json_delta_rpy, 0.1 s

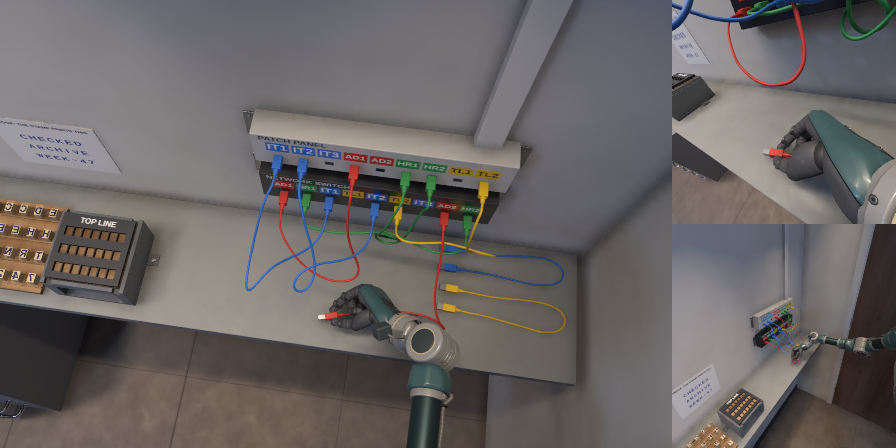R 609 -205 882, -19 72 -67, 98 21 -5, 0, tips 15 35 124, 17 57 126, 6 43 69, -10 40 61, -21 39 55. Base. Camera 307 -248 2076, 38 6 -93, 15 -99 0

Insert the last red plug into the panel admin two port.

{"arm": {"position": {"x": -20.2, "y": -2.2, "z": 11.2}, "rotation": {"roll": 1.5, "pitch": 2.4, "yaw": -1.8}}}
